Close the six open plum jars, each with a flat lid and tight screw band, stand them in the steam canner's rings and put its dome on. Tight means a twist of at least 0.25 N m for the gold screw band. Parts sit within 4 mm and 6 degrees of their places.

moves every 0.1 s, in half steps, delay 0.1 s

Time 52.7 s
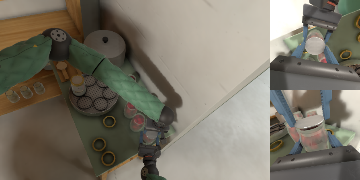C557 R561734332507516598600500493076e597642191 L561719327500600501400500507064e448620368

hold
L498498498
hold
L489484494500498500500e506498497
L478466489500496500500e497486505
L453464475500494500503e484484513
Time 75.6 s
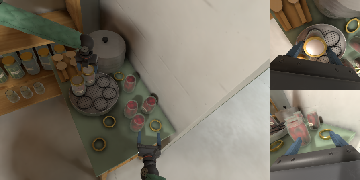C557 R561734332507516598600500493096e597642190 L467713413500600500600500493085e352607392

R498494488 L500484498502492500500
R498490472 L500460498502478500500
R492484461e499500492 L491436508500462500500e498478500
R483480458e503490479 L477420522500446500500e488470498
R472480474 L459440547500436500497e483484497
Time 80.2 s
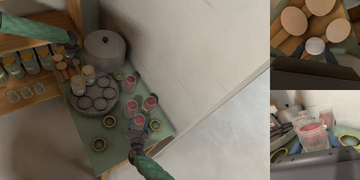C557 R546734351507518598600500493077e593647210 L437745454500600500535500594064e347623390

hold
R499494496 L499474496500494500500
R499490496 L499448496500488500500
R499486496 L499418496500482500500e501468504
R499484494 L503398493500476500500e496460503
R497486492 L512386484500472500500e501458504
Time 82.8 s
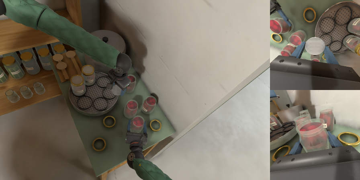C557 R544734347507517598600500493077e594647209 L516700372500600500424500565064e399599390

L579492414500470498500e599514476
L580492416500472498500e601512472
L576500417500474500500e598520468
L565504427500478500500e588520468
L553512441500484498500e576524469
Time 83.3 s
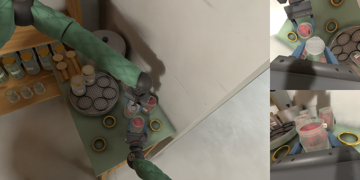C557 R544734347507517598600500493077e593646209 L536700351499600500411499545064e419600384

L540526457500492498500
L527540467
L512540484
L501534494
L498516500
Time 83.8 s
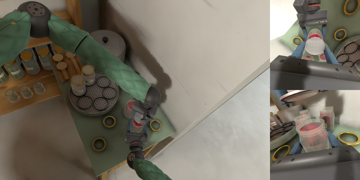C557 R544734347507517598600500493077e594647209 L544709343500600500409500540064e432605379

hold
L498496498
hold
hold
L496496501
hold
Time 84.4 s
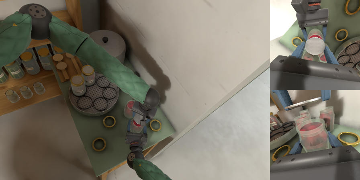C557 R544734347507517598600500493077e594647209 L544711342500600500409500541064e432607379

hold
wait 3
R494494501 L496496501
hold
hold
hold
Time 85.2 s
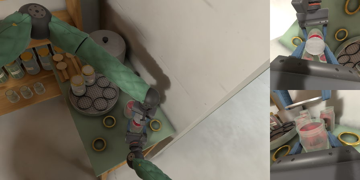C557 R544734347507517598600500493077e594647209 L544711343500600500409500541064e432607379

L496506499
L496516499
L496520499e517518491
L496518499e517516491
L495516497e511524494
Re497510509 L493516497
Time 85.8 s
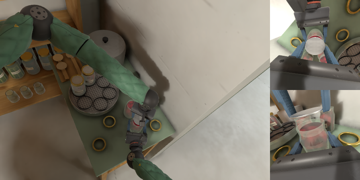C557 R544734348507517598600500493077e593646209 L544715343500600500409500541064e433608378

L496510499
L498506500
L496514499
L498506500502500500512
L498502498
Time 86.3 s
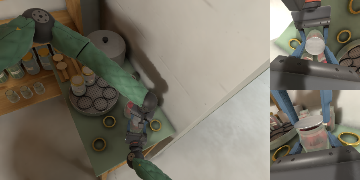C557 R544734348507517598600500493077e594647209 L543719343500600500409500541064e433611378

hold
hold
L496494499
L487480496
L474466488500500500503
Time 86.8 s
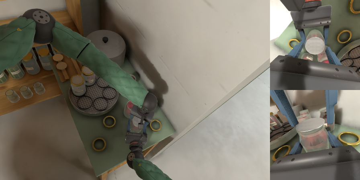C557 R544734348507517598600500493077e594647209 L543719342500600501409500541076e433610378

L447468472
L422480456
L405490451e455496521
L400498445498500500504e456496517
L398502444e456496517
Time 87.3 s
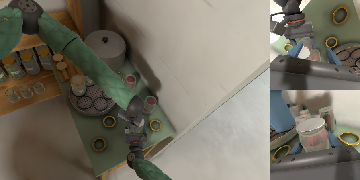C557 R544734348507517598600500493077e594647209 L525714333500600501409500541083e423606383

L398504444
L402504447
L405516449500500500503e463514512
L425528460
L449542472
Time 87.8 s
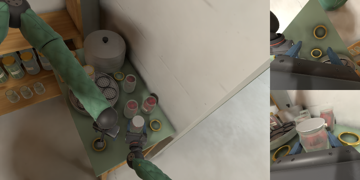C557 R544734347507517598600500493077e594647209 L500717319501600500409501541086e411605387

L469556485
L485560492e508546497
L491552495e515536493
L496536499
L498516500
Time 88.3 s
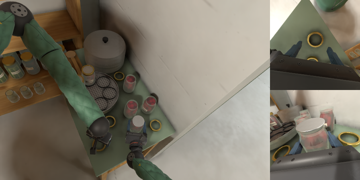C557 R544734348507517598600500493077e594647209 L494732316500600500409500541086e410614387

hold
hold
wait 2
L496508499
L496520499
L496526499
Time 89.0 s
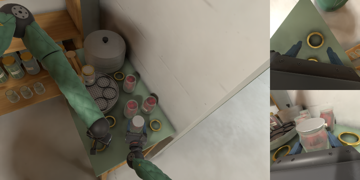C557 R544734348507517598600500493077e594647209 L494734316500600500409500541086e411616387

L496524499
L496526499
L496526499
L496526499e511518494
L498526498
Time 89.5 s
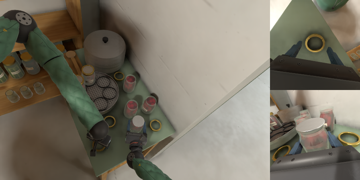C557 R544734348507517598600500493077e594647209 L493742316500600500409500541086e412623386

L498524498
L496520499500500500460
L496510501500500500460
L498500500500500500460
L498496498500500500460
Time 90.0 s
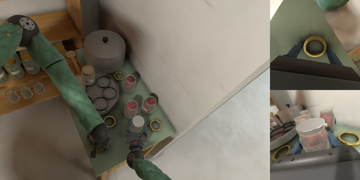C557 R544734348507517598600500493077e594647209 L493748316500600500409500541071e412626386

L498492498500498500490
L498474500500488500490
L502448502500474500490e491482506
L513420508500460500500e489466508
L527400514500448500500e489460508
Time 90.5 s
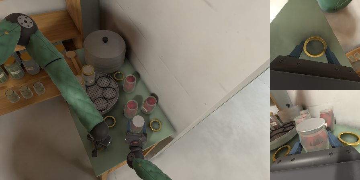C557 R544734348507517598600500493077e594647209 L494743316500600500405500532071e411623386

L547398525500442500500e499460504
L565406536500438500500e514466498
L582420545500436500500
L589438548500438500500
L596448553502438500500e548498484
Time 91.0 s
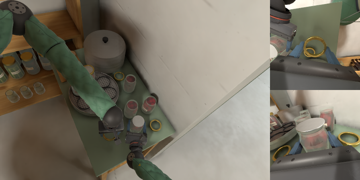C557 R544734347507517598600500493077e594647209 L509718324500600500402500478071e412613387

L600452557502438498500e556492481
L595460551502442498500
L591464548502448498500
L573480541502466500500
L556494533500486498500e547518478
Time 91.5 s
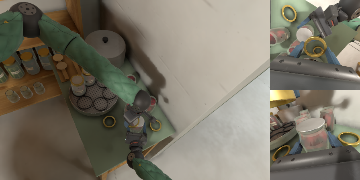C557 R544734348507517598600500493077e594647209 L535707338499600500428500430071e424610383

L529516518e532522485
L507526507502500498500
L496524499
hold
hold
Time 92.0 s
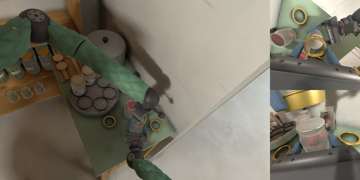C557 R544734347507517598600500493077e594647209 L544710343500600500433500425071e429613380

hold
hold
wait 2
L498506500
L498514498
L496518499
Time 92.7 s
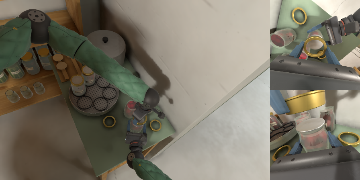C557 R544734347507517598600500493077e594647209 L544712342500600500433500426071e430614380

L496516501
L496516501
L498514498
L498516498
L498516498
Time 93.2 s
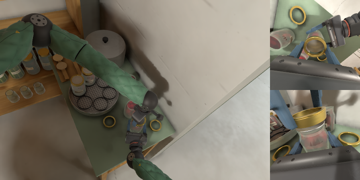C557 R544734348507517598600500493077e594647209 L544717342500600500433500426071e430617379

L496516499
L496514499500506500500
L496508499500536500500e515510492
L498502500500570500500e517506491
L498502500500594500500
